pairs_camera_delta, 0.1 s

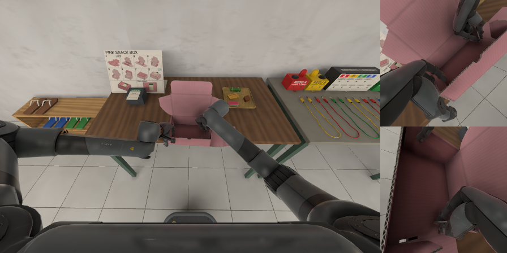R 84 15 775, 22 63 74, -74 -39 55, 0, tips 10 32 123, 23 43 122, 6 45 64, -14 43 55. L -111 61 685, 0 63 78, -22 76 -61, 41, tips 17 -7 124, 27 -85 125, 6 -43 75, -13 -40 66. Base. Head 0 52. Camera 1426, 0 -63 -78

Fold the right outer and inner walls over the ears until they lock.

R: position x=+4 y=+9 z=+12 rotation rx=-1.8 ry=+0.0 rz=-0.1 thumb thumb_x=+9 thumb_y=+24 thumb_z=-8 index index_x=+0 index_y=-13 index_z=-7 middle middle_x=+0 middle_y=+0 middle_z=+0 ring ring_x=+0 ring_y=-1 ring_z=+2 | L: position x=-7 y=-5 z=+8 rotation rx=-0.5 ry=+6.2 rz=+6.6 grip=-1 thumb thumb_x=+0 thumb_y=+0 thumb_z=+0 index index_x=+0 index_y=+0 index_z=+0 middle middle_x=+0 middle_y=+0 middle_z=+0 ring ring_x=+0 ring_y=+0 ring_z=+0
